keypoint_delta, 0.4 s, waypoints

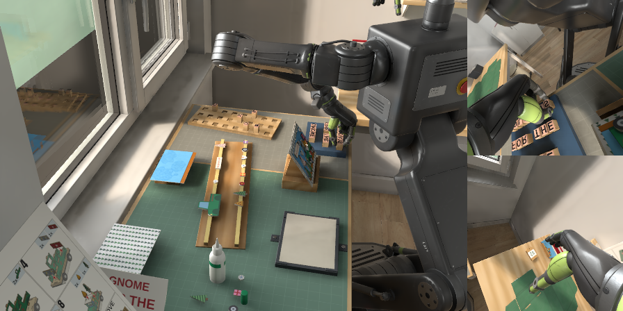R 517 489 1667, 0 100 0, -39 0 92, 96, tips 15 -12 123, 21 106 124, 4 106 125, -13 107 122, -28 104 102. L 339 811 1321, -1 100 0, -98 -1 20, 6, tips 15 -32 124, 16 -60 125, 7 -45 63, -10 -43 56, -22 -42 51. Base. Camera 853, 0 55 84, 100 -1 0

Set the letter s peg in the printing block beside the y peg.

R500500500 L500505500505500499494499501t501489497i502511496m500500500r500500500l501501501 B500500500
